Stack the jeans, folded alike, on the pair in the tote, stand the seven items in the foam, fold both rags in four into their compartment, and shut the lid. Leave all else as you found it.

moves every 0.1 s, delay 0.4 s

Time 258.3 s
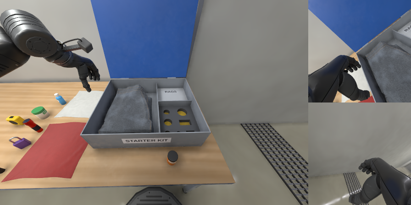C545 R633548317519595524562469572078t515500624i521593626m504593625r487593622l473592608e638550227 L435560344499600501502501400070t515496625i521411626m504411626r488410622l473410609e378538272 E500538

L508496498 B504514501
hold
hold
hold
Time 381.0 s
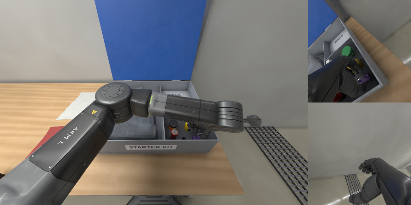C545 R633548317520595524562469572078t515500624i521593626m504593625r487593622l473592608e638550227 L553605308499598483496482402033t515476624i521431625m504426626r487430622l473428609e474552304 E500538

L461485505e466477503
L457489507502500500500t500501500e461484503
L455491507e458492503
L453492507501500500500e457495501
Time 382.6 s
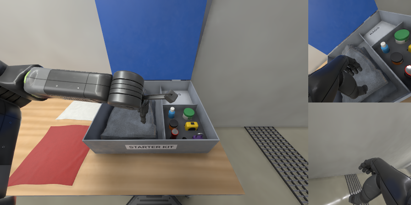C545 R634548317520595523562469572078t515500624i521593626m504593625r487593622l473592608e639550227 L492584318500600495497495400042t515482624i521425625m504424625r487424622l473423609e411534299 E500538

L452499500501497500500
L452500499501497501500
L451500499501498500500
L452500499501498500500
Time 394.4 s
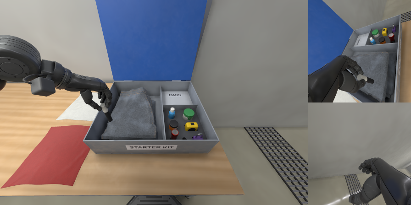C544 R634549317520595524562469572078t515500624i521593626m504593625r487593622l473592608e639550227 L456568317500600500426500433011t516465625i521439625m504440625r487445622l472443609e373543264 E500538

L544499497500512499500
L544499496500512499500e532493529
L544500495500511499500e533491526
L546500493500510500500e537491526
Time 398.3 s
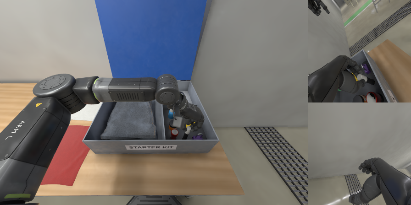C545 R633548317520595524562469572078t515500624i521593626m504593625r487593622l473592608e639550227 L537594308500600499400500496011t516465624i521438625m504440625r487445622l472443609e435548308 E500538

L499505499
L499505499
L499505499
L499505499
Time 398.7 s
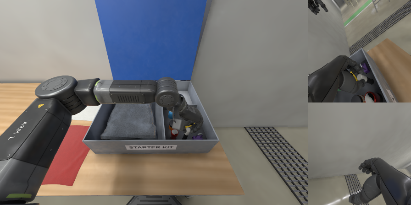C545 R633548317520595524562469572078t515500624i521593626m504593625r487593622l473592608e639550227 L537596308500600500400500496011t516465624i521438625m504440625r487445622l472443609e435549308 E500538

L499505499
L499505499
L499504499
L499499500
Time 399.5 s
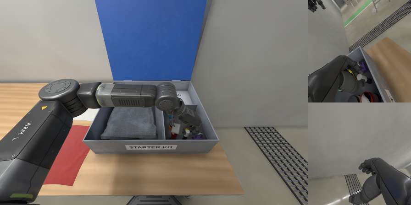C544 R633548317520595524562469572078t515500624i521593626m504593625r487593622l473592608e639550227 L538600308501600500400501496011t516465624i521439625m504440625r487445622l472443609e435552309 E500538

hold
Lt500493498i500504499m500503499
Lt500499500i500501500m500501500
Lt500501500i500499500m500499500r500499500l500499500
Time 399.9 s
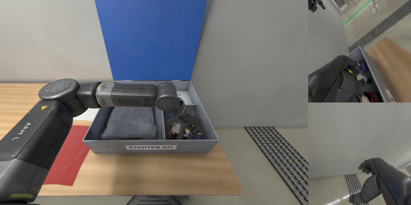C545 R633549317520595524562469572078t515500624i521593626m504593625r487593622l473592608e639550227 L538600308500600499400500496011t516465624i521438625m504440625r487445622l472443609e435552309 E500538

Lt500501500i500498500m500498500r500498500l500498500
Lt500502500i500497500m500497500r500497500l500497500
Lt500502500i500497500m500497500r500496500l500496500
Lt500509500i500492500m500492500r500490500l500492500
Li500494500r500487500l500491500
Li500497500l500491500
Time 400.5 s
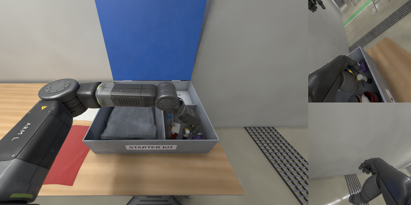C545 R633548317520595524562469572078t515500624i521593626m504593625r487593622l473592608e639550227 L538600308500600500400500496015t516467624i521437625m504438625r487444622l473441609e435552309 E500538

Ll500493500
hold
hold
hold
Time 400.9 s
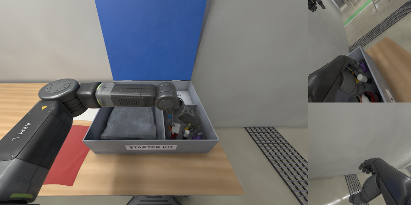C545 R633548317520595524562469572078t515500624i521593626m504593625r487593622l473592608e639550227 L538600308500600500400500496030t516475624i521430625m504430626r487432622l473433609e435552309 E500538

hold
R496499500t500505500i500496500m500495500r500496500l499494501 L499491499t500502500i500498500m500499500r500499500l500499500
R493500500499499500500t500510500i500490500m500489500r500491500l499494501 L499483499t500503500i500497500m500498500r500498500l500498500
R488502501499497501500t500511500i500489500m500488500r500489500l499495501 L499477500500499500500t500508500i500492500m500492500r500492500l500492500
R483505501498496501500t500510500i500490500m500495500r500490500l499500499 L497476500500497500500t500508500i500492500m500492500r500492500l500492500
R477508501498494501500t500503500i500495500m500496500r500495500l499503498 L490478501500492500500
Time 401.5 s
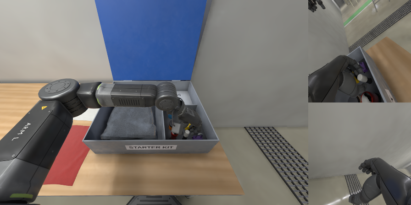C545 R633548317520595524562469572078t515500624i521593626m504593625r487593622l473592608e639550227 L538600308500600500400500496031t515476624i521430625m504430626r487429622l473427609e435552309 E500538

R472510501497492502500t500503500i500497500l499504498 L483481503501487500500
R468512501497491502500t501504500i500498500l499500498 L475486506501485500500
R466513500497491502500t501516498i500491499m500495499 L471490506500485500500e475487493
R466513500497492502500t500502500i500499500m500499500l500503498 L470494506500485500500e475489492
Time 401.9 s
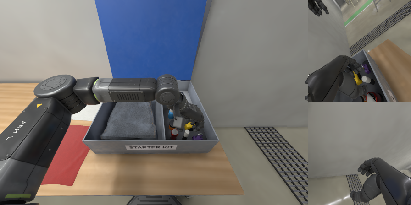C545 R629550317518596523560471575056t515511625i521582626m504582625r487582622l473582611e639550228 L537593308500600500400500494045t515483624i521423625m504423626r487423622l473420610e435548308 E500538

R465513500497492502500t500497500i500502500l500500499 L471496505500484500500e475489491
R465513501497493502500 L471497505500485500500e475494491
R465513501497493501500t500496500m500501500l500498500 L470498505500485500500e475494490
R465514501496493501500 L469498505500485500500e476495489
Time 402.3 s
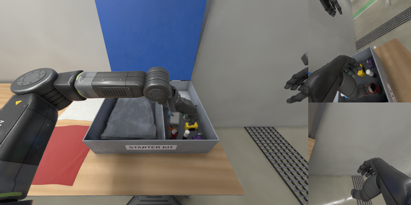C545 R617555318513597521551475582046t515517624i521577625m504579625r487581622l473582610e639551231 L529587310500600500403500475050t515485624i521421625m504421626r487420622l473418609e426542306 E500538

R463514501497493501500 L468498505501485500500e476495488
R463515500497493501500 L468498505500485500500e475499488
R463515500497493501500 L468499505500485500500
R463514500497493501500 L468497505500485500500
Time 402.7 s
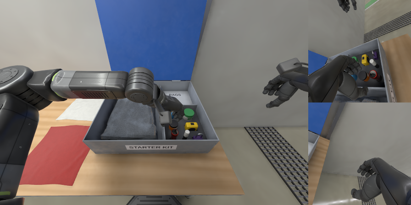C545 R604561318509598518543480588049t515515624i521579625m504579625r487581622l473582609e638552237 L517586312501600500411501455050t515485624i521421625m504421626r487420622l473418609e416539302 E500538

R462514501497493501500 L469499504500485500500
R462514500497493501500 L471499504500485500500
R463513500497494501500 L473499504501485500500
R463512500497493501500e487506530 L474499504501485501500
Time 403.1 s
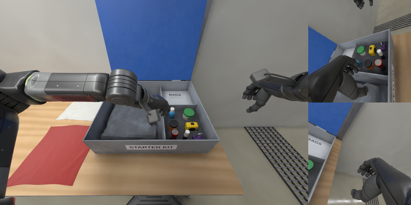C545 R589567319506599514534485593050t515514624i521579625m504579625r487581622l472582609e637554247 L504585314501600501423501437050t515485624i521421625m504421626r487420622l473418609e405538297 E500538

R463511500497493501500e485504530 L475499503500485500500
R464510500497493501500 L478499502500485500500
R464510500498494501500 L481499501500485500500
R465510500498494501500e480503528 L484499501500485500500
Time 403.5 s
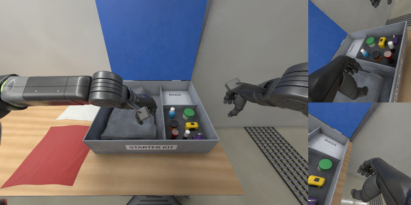C545 R574574319504599510525489596050t515514624i521579625m504579625r487581622l472582609e633558259 L493585317501600501438502422050t515485624i521421625m504421626r487420622l473418609e397539292 E500538

R466509499498494501500e482495524 L485499502500485500500
R466508499499495500500e482492524 L485500501500485501500
R466507499499495500500e482489523 L486500500500485501500
R466507499499495500500e478493524 L488501500500485500500
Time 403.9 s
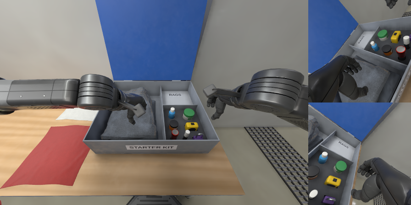C545 R561578319502600507517493598050t515514624i521579625m504579625r487581622l472582609e626560272 L485585318501600502454502411050t515485624i521421625m504421626r487420622l473418609e393538288 E500538

R468506499498495501500e478498522 L489500500500486500500
R471506499498495501500e480497518 L491500500500487500500e503494501
R476504499499496500500e485491514 L493500499500489500500
R482502498500497500500e488491510 L496500499500492501500
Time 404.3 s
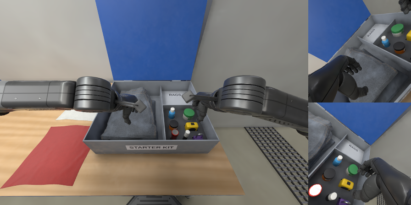C545 R545583319501600505508495600050t515514624i521579625m504579625r487581622l472582609e618557282 L478585319500600502476502403050t515485624i521421625m504421626r487420622l473418609e392537287 E500538

R488502498500498500500 L498500498500494501500
R494500499 L499499499
hold
hold
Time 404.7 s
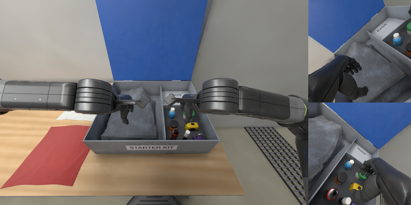C545 R533585319501600502502498600050t515514624i521579625m504579625r487581622l472582609e610555290 L474586319500600502495502400050t515485624i521421625m504421626r487420622l473418609e393536287 E500538

hold
hold
hold
R502499499 L501499499
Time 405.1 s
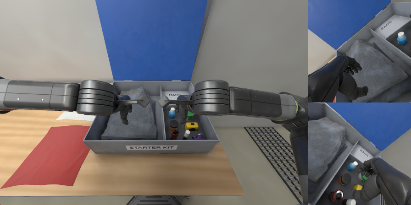C545 R530586319501600502500498600050t515514624i521579625m504579625r487581622l472582609e607554292 L474586319500600502500502400050t515485624i521421625m504421626r487420622l473418609e394535288 E500538

hold
hold
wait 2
B499504500
B498512500
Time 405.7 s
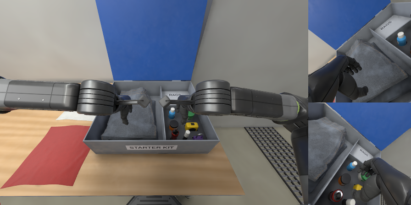C545 R531586319501600502500498600050t515514624i521579625m504579625r487581622l472582609e608554291 L474586319499600502500502400050t515485624i521421625m504421626r487420622l473418609e395535288 E500538

R498499499 L499499498 B497521500
R496499499500500500500 B496530500
B494537500
B493544500
B492551500
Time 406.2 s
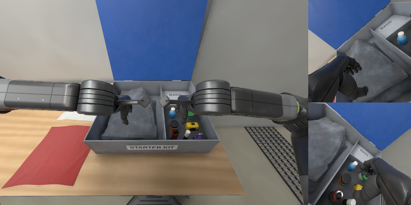C545 R530586319500600502500498600050t515514624i521579625m504579625r487581622l472582609e607554291 L473586319499600502500502400050t515485624i521421625m504421626r487420622l473418609e393535288 E500538

B491557500
B490562500
B489565500
B489569500
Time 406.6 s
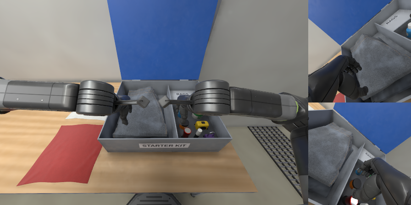C545 R530586319500600502500498600050t515514624i521579625m504579625r487581622l472582609e607554291 L473586319499600502500502400050t515485624i521421625m504421626r487420622l473418609e394535288 E500538

B489570500
B489570500
B489568500
B489568500
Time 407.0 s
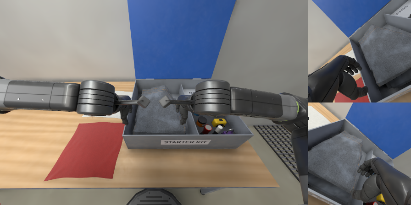C545 R530586319500600502500498600050t515514624i521579625m504579625r487581622l472582609e608555291 L474586319499600502500502400050t515485624i521421625m504421626r487420622l473418609e394535288 E500538

B490564500
B491561500
B491556500
B492550500
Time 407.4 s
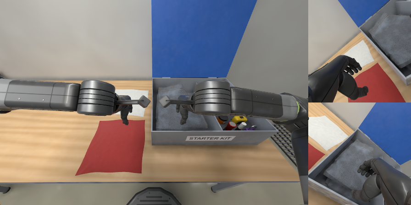C545 R531586319500600502500498600050t515514624i521579625m504579625r487581622l472582609e605555291 L474586319499600502500502400050t515485624i521421625m504421626r487420622l473418609e391535288 E500538

L502499499 B493543500
B495536500
B496528500
B497520500
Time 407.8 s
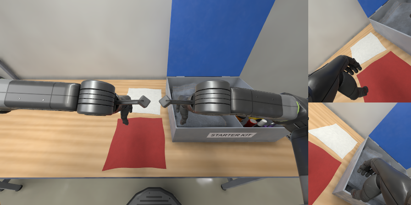C545 R531586319500600502500498600050t515514624i521579625m504579625r487581622l472582609e609555291 L474586319500600502500502400050t515485624i521421625m504421626r487420622l473418609e396535288 E500538

B498511500
hold
hold
hold
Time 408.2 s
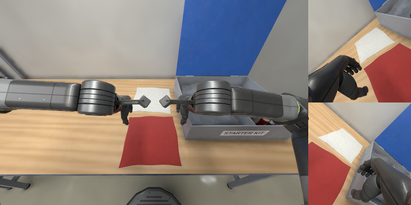C544 R531586319500600502500498600050t515514624i521579625m504579625r487581622l472582609e609555291 L474586319500600502500502400050t515485624i521421625m504421626r487420622l473418609e396535289 E500538

hold
hold
hold
hold
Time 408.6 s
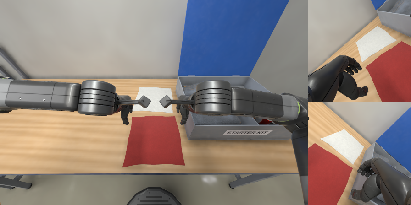C544 R531586319500600502500498600050t515514624i521579625m504579625r487581622l472582609e609555291 L474586319500600502500502400050t515485624i521421625m504421626r487420622l473418609e396535289 E500538

hold
R500505499t500499500i500501500m500501500l500501500 L500505499t500501500i500499500m500499500r501499500l500499500
R500512499 L500512499
R499521499 L499521499
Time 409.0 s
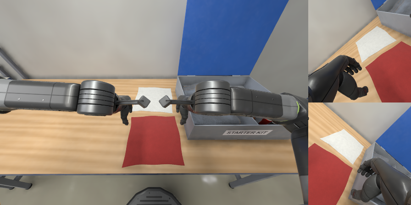C545 R531586319500600502500498600050t515514624i521579625m504579625r487581622l472582609e608555291 L474586319499600502500502400050t515485624i521421625m504421626r487420622l473418609e395535288 E500538

R499527499 L499526499
R499530499 L499530498
R499533499500499500500 L500533498
R499533499 L500533498e502517504
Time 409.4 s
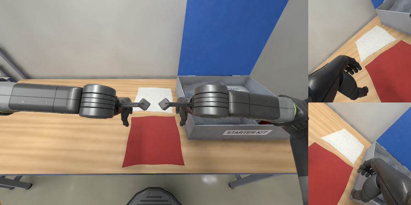C545 R530590319500600502500498600051t515514624i521580625m504580625r487581622l472583609e608556291 L474590319499600502500502400051t515486624i521420625m504420626r488420622l473418609e395537289 E500538

R499533499 L499533499500499500500e503516504
R499532500 L499532499
R499532500e501515496 L499532499
R499531500e501513496 L500530499
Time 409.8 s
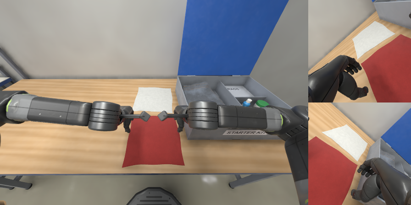C545 R530601319500600502500498600051t515514624i521580625m504580625r487581622l472583609e609563290 L473601319499600502500502400051t515486624i521420625m504420626r488420622l473418609e395544290 E500538

R499529499 L499529498
R499523499 L499523498
R500515499 L499515499
R500507499 L500507500
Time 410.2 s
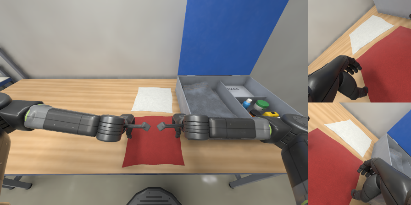C545 R529615319500600502499498600051t515514624i521580625m504580625r487581622l472583609e609570288 L473614319499600501501501400051t515486624i521420625m504420626r488420622l473418609e396551292 E500538

hold
hold
R500498499500499500500
hold
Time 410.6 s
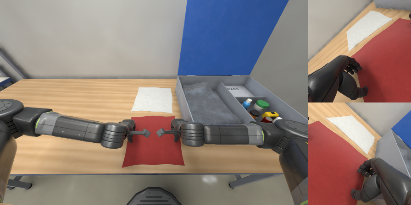C545 R529625319500600502499498600051t515514624i521580625m504580625r487581622l472583609e609575287 L473625318499600501501501400051t515486624i521420625m504420626r488419622l473418609e396558292 E500538

hold
R500500499 L500499499
R500501499 L500501499
R500503499 L500502499
R500503500 L500502499
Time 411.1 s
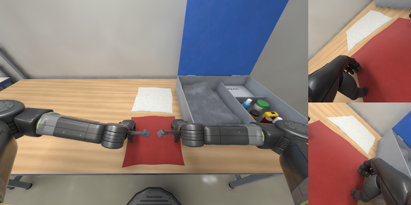C545 R529625319500600502498498600051t515514624i521580625m504580625r487581622l472583609e609576287 L473625318499600501501501400051t515486624i521420625m504420626r488419622l473418609e396558292 E500538

R500503500 L500502499
R500502499 L500502499
R500503499 L500502499
R500503499 L500502499
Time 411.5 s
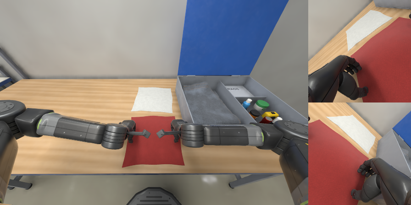C545 R529626319500600502498498600051t515514624i521580625m504580625r487581622l472583609e609576287 L473626318499600501501502400051t515486624i521420625m504420626r488419622l473418609e396559292 E500538

R500503499 L500502499
R500504499 L500502500
L500502500
hold
